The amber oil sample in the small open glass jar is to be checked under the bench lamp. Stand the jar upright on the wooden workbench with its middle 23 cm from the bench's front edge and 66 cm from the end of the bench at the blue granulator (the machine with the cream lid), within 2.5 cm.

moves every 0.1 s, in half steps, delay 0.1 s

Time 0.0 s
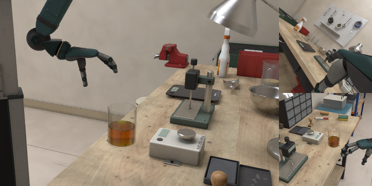C516 R467561511547588507588452505096t515488623i521606624m504606625e455449506

hold
R503498495501502502500
R510496487503506503500
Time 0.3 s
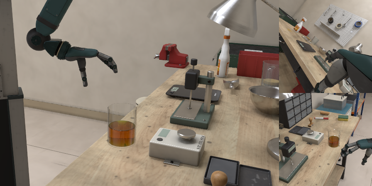C516 R467561511547588507588452505096t515488623i521606624m504606625e455449506

R520494470507512505500
R530490451511520507500
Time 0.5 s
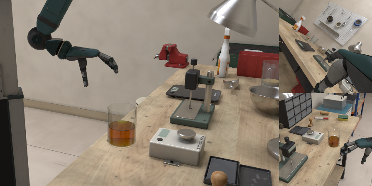C516 R469561509546588507589454502096t515488623i521606624m504606625e455447504

R534488435513526510500
R533488425515530508500
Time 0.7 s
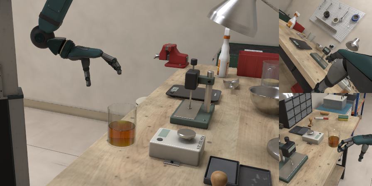C516 R472560504544589507590456493096t515488623i521606624m504606625e455444500

R531488419516530510500
R526490416516532510500
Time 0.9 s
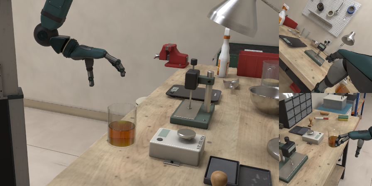C516 R476559494542591508589461477096t515488623i521606624m504606625e454438490

R523490415515530508500
R520490412515532508500
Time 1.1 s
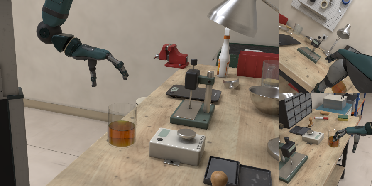C516 R478558488540591509588465468096t515488623i521606624m504606625e453436487

R517490412516532507500
R513492410516532507500
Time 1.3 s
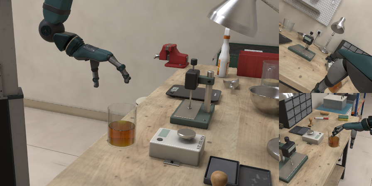C516 R481557479538592510585469456096t515488623i521606624m504606625e452432481

R510492410516530507500
R511492407516532507500
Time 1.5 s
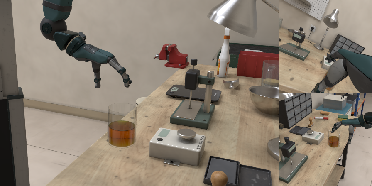C516 R482556470537592512580475445096t515488623i521606624m504606625e449429475

R509494409515530506500
R508494410517530504500
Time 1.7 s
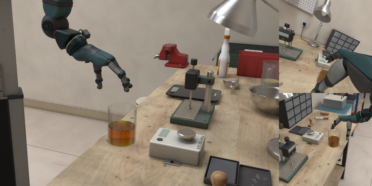C516 R483556461537592513573480435096t515488623i521606624m504606625e447426469

R504494418514528504500
R500496429513522502500
